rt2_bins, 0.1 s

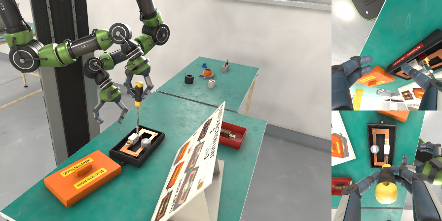R 301 189 228, -1 0 -100, -74 -68 1, 22, tips 0 -22 145, 12 15 145, -12 19 145. L 225 95 80, 37 -17 -91, 42 91 0, 59, tips 0 39 137, 12 -38 138, -12 -37 138. Base. Camera 1154 -188 685, -75 44 -49, 48 87 6

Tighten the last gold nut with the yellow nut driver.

0 127 127 127 127 128 91 242 128 128 128 128 128 128 128 128 128 128 128 128 128 128 128 135 128 128 128 128 128 128 128 128 128 128 128 128
